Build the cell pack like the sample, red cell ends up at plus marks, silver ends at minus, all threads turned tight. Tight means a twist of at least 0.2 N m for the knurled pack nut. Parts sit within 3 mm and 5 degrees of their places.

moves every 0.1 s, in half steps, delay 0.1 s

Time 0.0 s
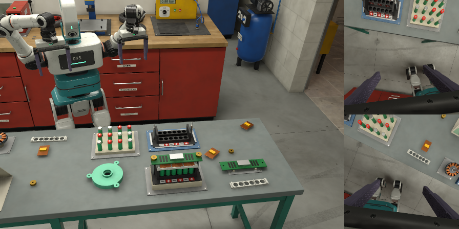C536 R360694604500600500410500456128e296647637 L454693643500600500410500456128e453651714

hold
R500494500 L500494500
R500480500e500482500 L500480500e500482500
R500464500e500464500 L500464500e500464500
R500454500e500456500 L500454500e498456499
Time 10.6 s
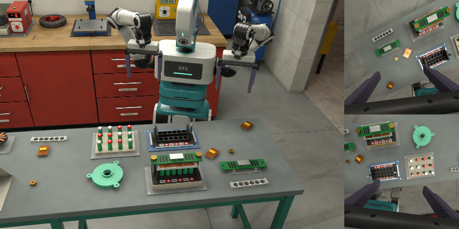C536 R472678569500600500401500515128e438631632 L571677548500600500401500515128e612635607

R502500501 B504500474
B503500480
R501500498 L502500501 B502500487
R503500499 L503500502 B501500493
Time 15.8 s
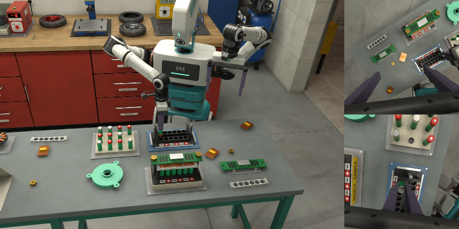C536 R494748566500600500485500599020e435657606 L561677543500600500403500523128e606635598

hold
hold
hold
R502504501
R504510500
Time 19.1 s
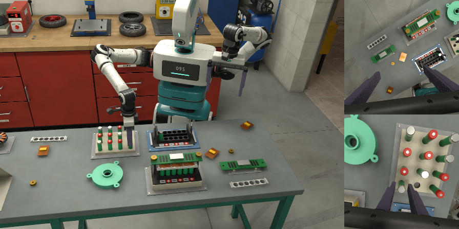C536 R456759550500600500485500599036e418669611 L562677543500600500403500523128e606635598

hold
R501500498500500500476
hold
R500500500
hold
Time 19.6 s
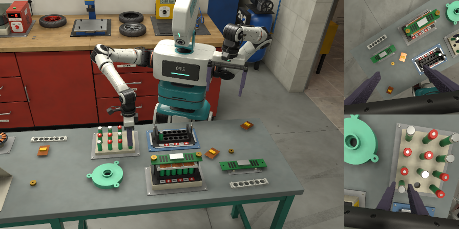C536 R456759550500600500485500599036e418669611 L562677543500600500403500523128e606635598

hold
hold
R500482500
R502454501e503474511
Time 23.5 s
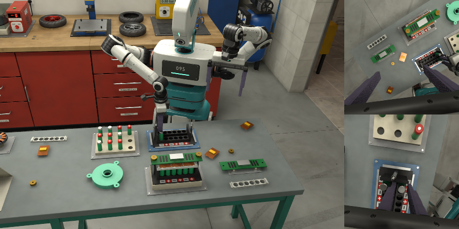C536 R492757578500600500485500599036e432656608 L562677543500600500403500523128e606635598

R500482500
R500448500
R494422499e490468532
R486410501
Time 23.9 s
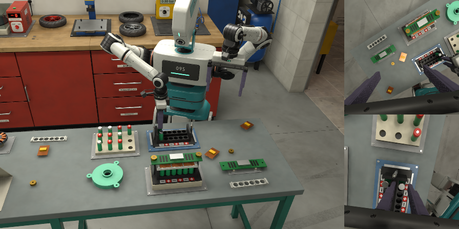C536 R492750578500600500485500599036e432654610 L562677543500600500403500523128e606635598

R462428501
R426472499
R403510498
R398526499e435526542
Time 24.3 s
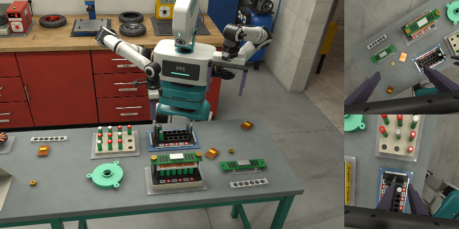C536 R480738578500600500485500599036e423651619 L562677543500600500403500523128e606635598

R398532499e441528544
R401534498e444532543
R417544499499500502500e454536530
R443558498e463546511
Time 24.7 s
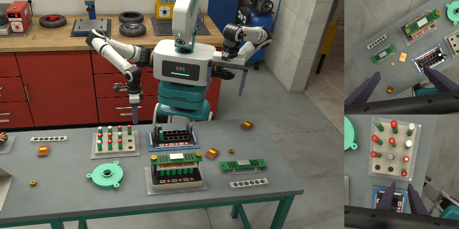C536 R458746577501600500485500599036e409658629 L562677543500600500403500523128e606635598

R471560499e474548496
R488550500e489532491
R498532499
hold
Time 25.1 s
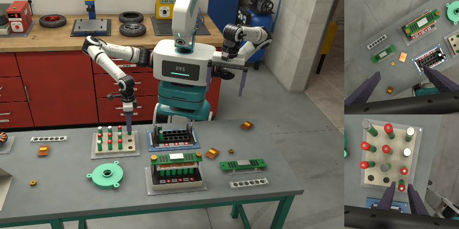C536 R452758577500600500485500599036e403667630 L562677543500600500403500523128e606635598

R500502500
hold
R500500500
R500500500500500500476
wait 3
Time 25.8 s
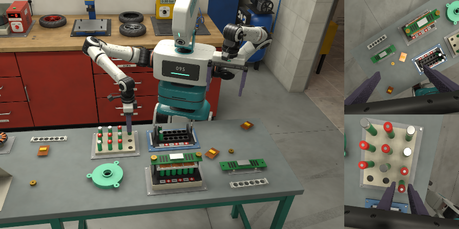C536 R452759577500600500485500599036e403668629 L562677543500600500403500523128e606635598

hold
hold
R500482500
R500450500
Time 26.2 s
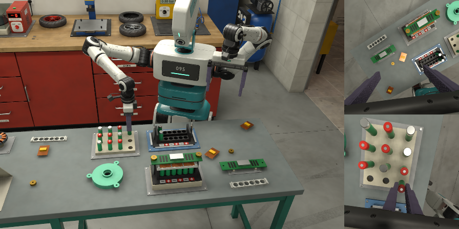C536 R452758577500600500485500599020e403668629 L562677543500600500403500523128e606635598

R507424500
R515408498e514462511
R530406493e526456499
R552416487e538458483
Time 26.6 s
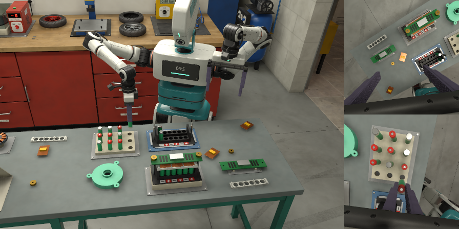C536 R455741577500600499485501599020e404662632 L561677543500600500403500523128e606635598

R570436484e550460467
R586458482e559464456
R595478478e566472449
R601492477e570482446
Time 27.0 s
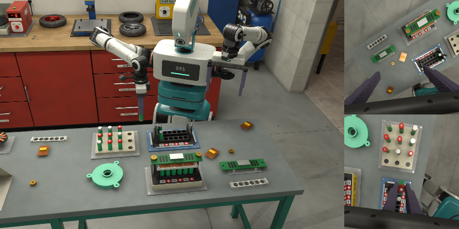C536 R471728573499600500485500599020e415653626 L562677543500600500403500523128e606635598

R601500477e573488448
R600504478e576492452
R587522480e567502454
R566554484e551516458
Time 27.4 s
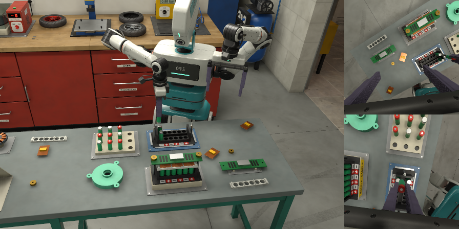C536 R494729568499600500485500599020e432650614 L562677543500600500403500523128e606635598

R540576492e531526465
R515580495e511528474
R501570498e502524480
R499552502
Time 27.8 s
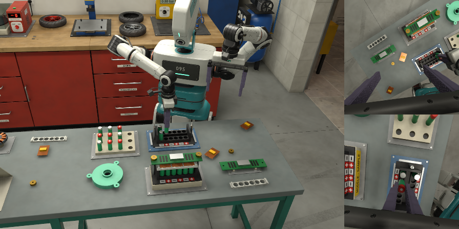C536 R501745567500600500485500599020e440654606 L562677543500600500403500523128e606635598

R499530502
R500512500
R498502499
hold
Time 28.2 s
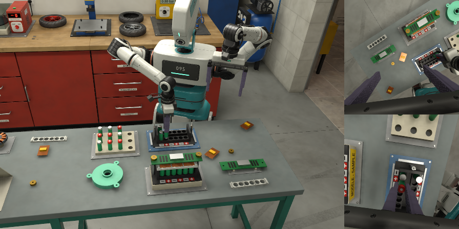C536 R501751567500600500485500599020e441657604 L562677543500600500403500523128e606635598

hold
R499504502
R499510502
R500522500
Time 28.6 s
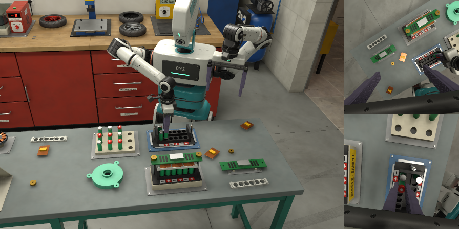C536 R501751567500600500485500599020e440657604 L562677543500600500403500523128e606635598

R500530500
R500526500
R500516500
R500508500
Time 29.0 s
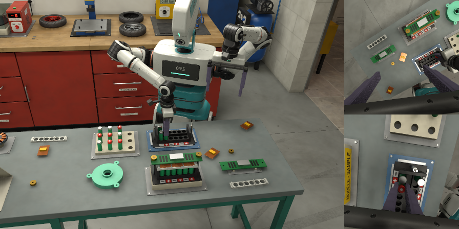C536 R501757567500600500485500599020e441660602 L562677543500600500403500523128e606635598

hold
hold
R500502500500500500516
hold
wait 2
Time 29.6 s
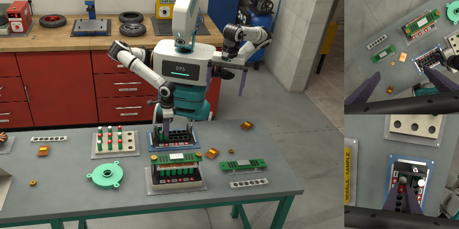C536 R501757567500600500485500599021e441660602 L562677543500600500403500523128e606635598

hold
hold
R498480499
R496446500
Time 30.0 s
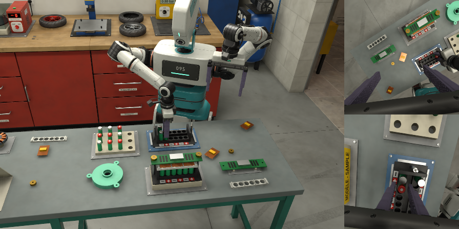C536 R501757567500600500485500599036e441660602 L562677543500600500403500523128e606635598

R479428504
R451426508e458468542
R425448513e441478548
R405480515e427498547
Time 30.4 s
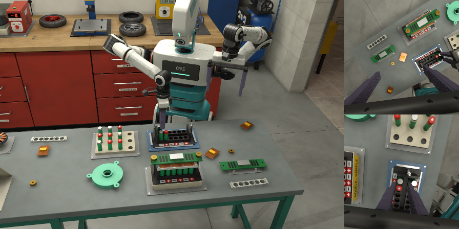C536 R493742568500600499485501599036e435655608 L562677543500600500403500523128e606635598

R396504514e424510548
R395514516e427516552
R395516516e430520554
R395514516e435524554
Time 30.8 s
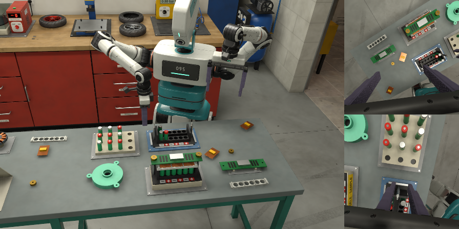C536 R470743571501600499485501599036e418656619 L562677543500600500403500523128e606635598

R395514516e440526557
R395516516e444534557
R410530513e448550543
R435552510e462550524
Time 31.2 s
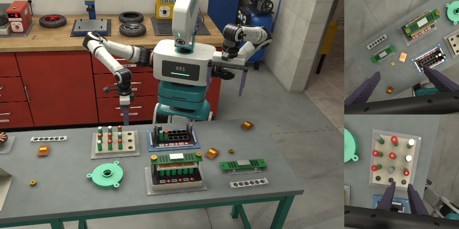C536 R447746575501600499485501599036e404663632 L562677543500600500403500523128e606635598

R462558505
R486550501
R498532499e494522494
hold
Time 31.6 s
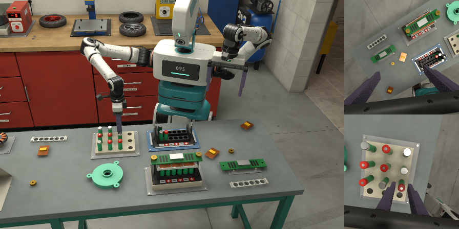C536 R440758576500600500485500599036e398671635 L562677543500600500403500523128e606635598

R500502500
hold
hold
R500500500500500500476
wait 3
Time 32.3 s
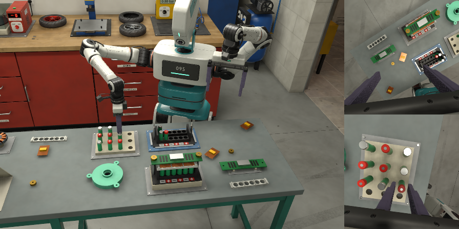C536 R440759576500600500485500599036e397673635 L562677543500600500403500523128e606635598

hold
hold
hold
hold
R502480501
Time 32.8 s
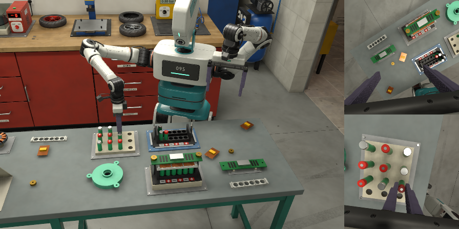C536 R440759576500600500485500599020e397673635 L562677543500600500403500523128e606635598

R503446499
R512418500
R527406502e517460503
R547410503e527452490
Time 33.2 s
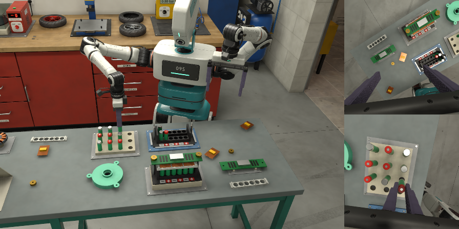C536 R441748576500600499485501599020e398670637 L561677543500600500403500523128e606635598

R571424503e535454477
R590448505e542458465
R602470505e549462457
R607484504e554466453
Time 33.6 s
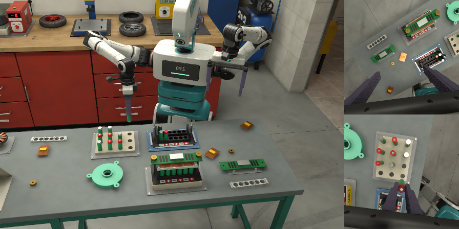C536 R456731577499600500485500599020e406660632 L562677543500600500403500523128e606635598

R608492507e559470452
R608496507e566472453
R609496505e572474455
R602510505e569484455
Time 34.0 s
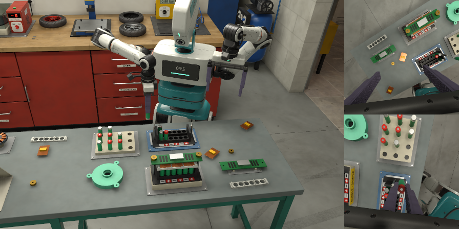C536 R480729578499600500485500599020e420652621 L562677543500600500403500523128e606635598

R584540504e559500456
R556568504e541514459
R523582500e520524467
R503576499e506526475
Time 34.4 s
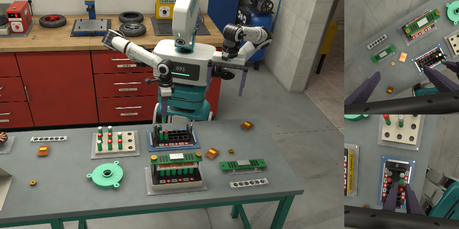C536 R498737579499600500485500599020e433651612 L562677543500600500403500523128e606635598

R497558501e501522482
R499534502e502514489
R500514500e502506497
hold
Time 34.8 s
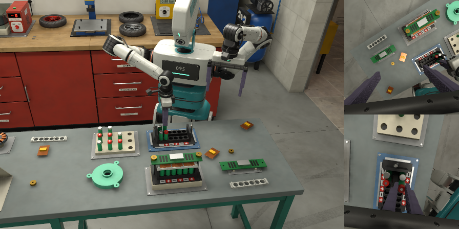C536 R499750579500600500485500599020e434656607 L562677543500600500403500523128e606635598

hold
hold
R500502500
R500510500
R500522500
